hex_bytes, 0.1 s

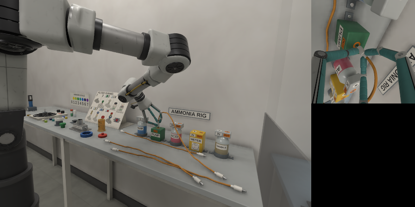R 24 244 888, 51 76 39, 54 -64 54, 12, tips 0 -17 200, 10 4 197, -7 5 197. Base. Camera 358, 0 14 99, 100 -3 0

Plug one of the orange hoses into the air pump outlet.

800800800800800800FFF800800800800800800800800800800800800
